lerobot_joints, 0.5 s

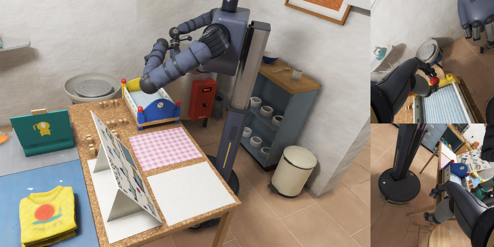R joints 58 74 -84 115 110 -65 -88, 330 -260 154, 0 0 -100, -44 90 0, 48, tips 15 15 124, 23 78 125, 7 78 125, -10 40 66, -21 39 60. L joints 49 17 -73 112 29 -78 40, 430 -79 187, 1 0 -100, -73 68 -1, 20, tips 15 -29 124, 24 -64 126, 7 -65 125, -10 -43 56, -22 -42 51. Torso joints 793. Base. Camera -40 1297 859, 14 -80 -58, -96 -24 11
{"right_j1.pos": 57.6, "right_j2.pos": 73.5, "right_j3.pos": -84.0, "right_j4.pos": 114.8, "right_j5.pos": 109.8, "right_j6.pos": -64.7, "right_j7.pos": -87.5, "right_grip.pos": 50, "right_thumb_x.pos": 15.4, "right_thumb_y.pos": 15.1, "right_thumb_z.pos": 124.3, "right_index_x.pos": 23.4, "right_index_y.pos": 78.4, "right_index_z.pos": 125.5, "right_middle_x.pos": 6.5, "right_middle_y.pos": 78.4, "right_middle_z.pos": 125.0, "right_ring_x.pos": -9.6, "right_ring_y.pos": 39.9, "right_ring_z.pos": 65.9, "right_little_x.pos": -21.0, "right_little_y.pos": 39.4, "right_little_z.pos": 59.9, "left_j1.pos": 48.7, "left_j2.pos": 16.6, "left_j3.pos": -72.6, "left_j4.pos": 112.5, "left_j5.pos": 29.5, "left_j6.pos": -77.8, "left_j7.pos": 40.2, "left_grip.pos": 21, "left_thumb_x.pos": 15.1, "left_thumb_y.pos": -29.4, "left_thumb_z.pos": 124.0, "left_index_x.pos": 24.1, "left_index_y.pos": -64.1, "left_index_z.pos": 125.5, "left_middle_x.pos": 6.6, "left_middle_y.pos": -64.9, "left_middle_z.pos": 125.1, "left_ring_x.pos": -10.5, "left_ring_y.pos": -42.8, "left_ring_z.pos": 55.8, "left_little_x.pos": -22.1, "left_little_y.pos": -41.6, "left_little_z.pos": 51.1, "t1.pos": 792.6, "forward.pos": 0.0, "left.pos": 0.0, "turn_left.pos": 0.0}

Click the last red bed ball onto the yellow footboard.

{"right_j1.pos": 57.6, "right_j2.pos": 73.5, "right_j3.pos": -84.0, "right_j4.pos": 114.7, "right_j5.pos": 109.9, "right_j6.pos": -64.6, "right_j7.pos": -87.6, "right_grip.pos": 51, "right_thumb_x.pos": 15.4, "right_thumb_y.pos": 15.6, "right_thumb_z.pos": 124.3, "right_index_x.pos": 23.4, "right_index_y.pos": 78.2, "right_index_z.pos": 125.5, "right_middle_x.pos": 6.3, "right_middle_y.pos": 79.1, "right_middle_z.pos": 125.9, "right_ring_x.pos": -9.7, "right_ring_y.pos": 40.6, "right_ring_z.pos": 65.1, "right_little_x.pos": -20.7, "right_little_y.pos": 39.4, "right_little_z.pos": 59.9, "left_j1.pos": 45.6, "left_j2.pos": 11.6, "left_j3.pos": -76.1, "left_j4.pos": 108.2, "left_j5.pos": 23.5, "left_j6.pos": -76.4, "left_j7.pos": 42.4, "left_grip.pos": 5, "left_thumb_x.pos": 17.0, "left_thumb_y.pos": -39.9, "left_thumb_z.pos": 121.0, "left_index_x.pos": 22.1, "left_index_y.pos": -57.1, "left_index_z.pos": 123.5, "left_middle_x.pos": 6.6, "left_middle_y.pos": -60.6, "left_middle_z.pos": 123.7, "left_ring_x.pos": -10.7, "left_ring_y.pos": -43.0, "left_ring_z.pos": 55.5, "left_little_x.pos": -21.4, "left_little_y.pos": -40.6, "left_little_z.pos": 51.8, "t1.pos": 792.7, "forward.pos": 0.0, "left.pos": 0.0, "turn_left.pos": 0.0}
